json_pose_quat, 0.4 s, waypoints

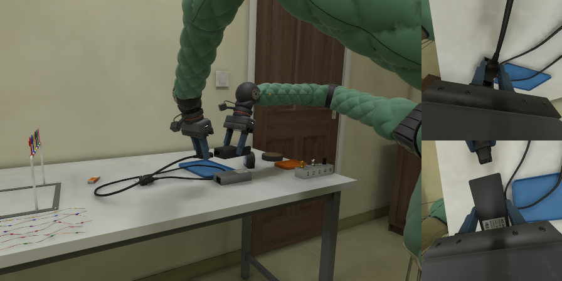R 628 -342 116, 21 27 -94, 79 -61 0, 58. L 711 -249 114, -18 -22 -96, 80 -61 -1, 27. Camera 488 599 314, 22 -96 -17, -97 -23 0
{"right": {"position": [0.628, -0.342, 0.116], "rotation": [0.078, -0.884, -0.433, -0.158], "gripper": 0.058}, "left": {"position": [0.711, -0.249, 0.114], "rotation": [0.061, 0.887, 0.439, -0.131], "gripper": 0.027}}

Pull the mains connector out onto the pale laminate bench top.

{"right": {"position": [0.628, -0.342, 0.117], "rotation": [0.079, -0.884, -0.434, -0.158], "gripper": 0.048}, "left": {"position": [0.714, -0.253, 0.074], "rotation": [0.078, 0.857, 0.493, -0.129], "gripper": 0.000}}
